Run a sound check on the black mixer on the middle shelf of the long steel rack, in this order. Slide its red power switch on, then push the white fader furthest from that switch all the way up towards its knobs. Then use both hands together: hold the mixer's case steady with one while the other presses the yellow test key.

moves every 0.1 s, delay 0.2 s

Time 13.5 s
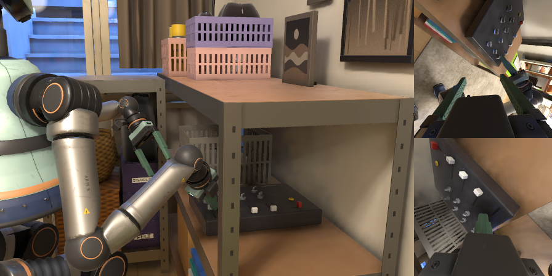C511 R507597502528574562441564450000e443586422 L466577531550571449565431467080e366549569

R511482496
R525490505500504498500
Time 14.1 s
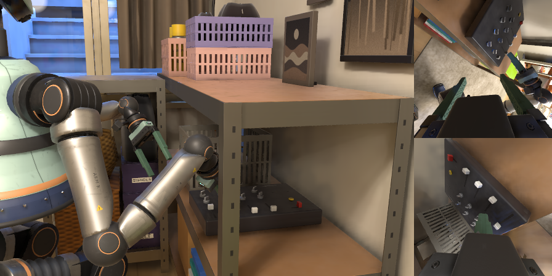C511 R517591503533573561441566453000e452585426 L466577531550571449565431467080e366549569

R547503517498510492500 L532508507502497494500e516498489
R545502518498509492500 L534508507502496493500
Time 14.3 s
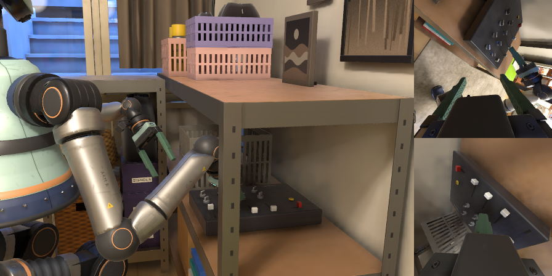C511 R527592507541571557441568456000e457585431 L470578532552570450564430468080e368550568

R544501518498509493500 L534508507501495493500
R541500516498509493500 L532507506501496494500
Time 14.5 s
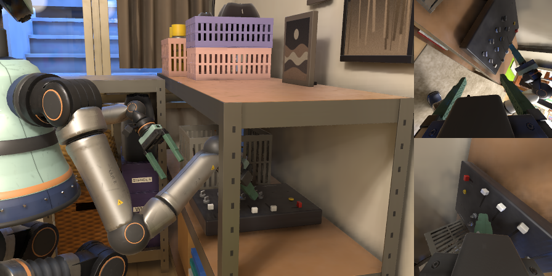C511 R537593510549570552442571460000e461585436 L476580533555568452561428468080e372549566

R537499515498508494500 L529506505502496494500
R531498513498507495500 L525505505502496495500
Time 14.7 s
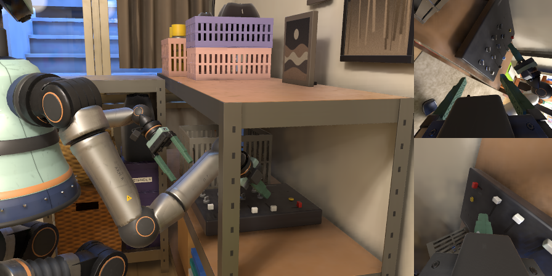C511 R547593514556568548443573462000e466583442 L484582535560566454559425470080e376550562

R527498511499506495500e512492518 L522505505502496495500
R522499509499505495500e509493514 L519503504502496496500
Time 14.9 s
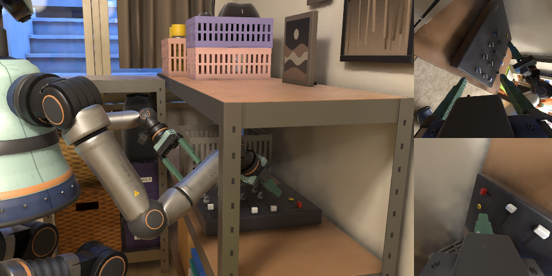C511 R555593518561566543444575464000e469582448 L490583536564563457556423470080e380549559

R518498507499504496500e507495512 L515503503501497497500
R510499505 L509501502
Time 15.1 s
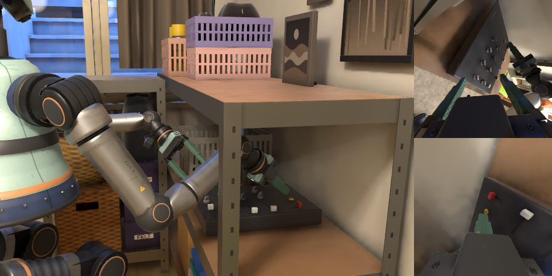C511 R561592520565564540445576466000e472580453 L495585537567562459555421471080e383549555

R503500501500501499500 L503501500500499499500
hold
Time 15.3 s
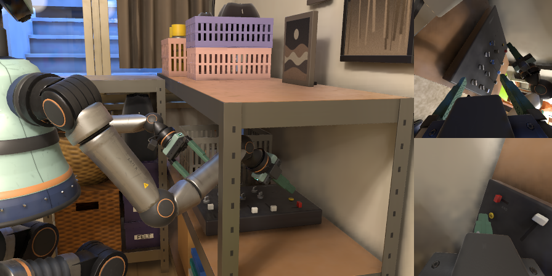C511 R565592522568563537446578467000e473579455 L498585538569561461554420471080e385548553

hold
L498505500
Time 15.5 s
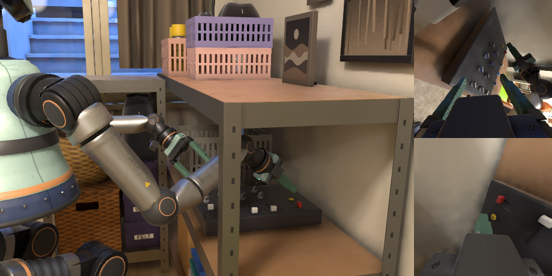C511 R566592522569562536447578468000e473579456 L499585538570560462553420472080e386548553

L497509500
L497511500
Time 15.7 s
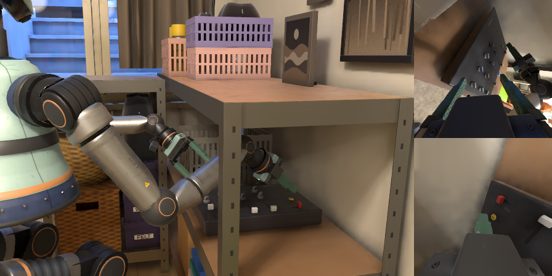C511 R566592522569562536447578468000e473579456 L499586538570560462553420472080e386549553

L498510500
L499510500
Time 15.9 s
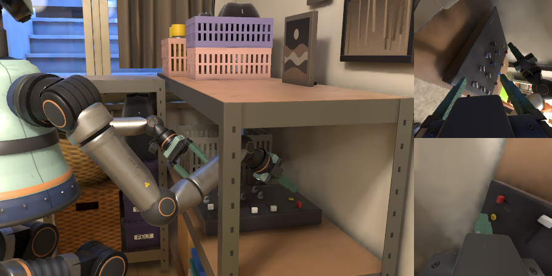C511 R566592522569562536447578468000e473579456 L498587537570560462553420472080e385550553

L499509500
hold
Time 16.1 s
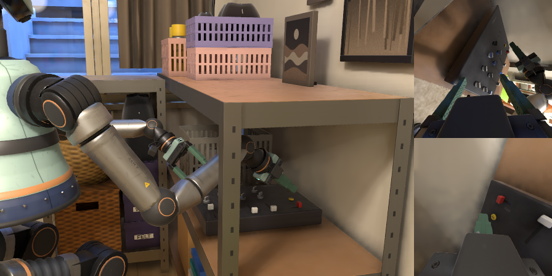C511 R566592522569562536447578468000e473579456 L498590538570560462553420472080e385551552

hold
R501506500
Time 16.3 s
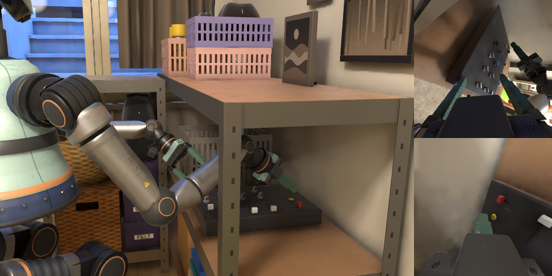C511 R566592522569562537447578468000e473579456 L498590538571560462553420472079e384551552

R501511500
R501511500
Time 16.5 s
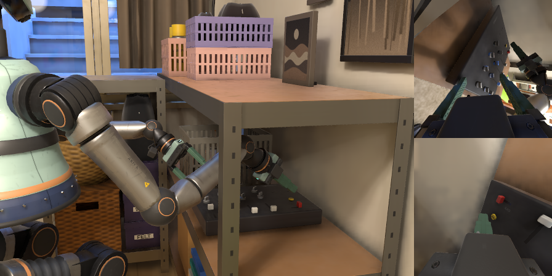C511 R566592522569562537447578468000e473579456 L498590538571560462553420472079e384551552

R500510500
R500509500
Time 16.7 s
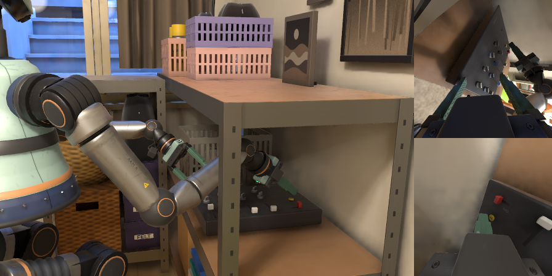C511 R566594522569562537447578468000e473579456 L498590538570560462553420472079e384551552

R500509500
R500507500
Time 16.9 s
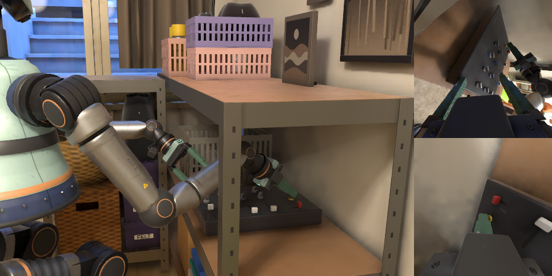C511 R566596522569562537447578468000e472580456 L498590538570560462553420472079e384551552

R500504500
R501498500
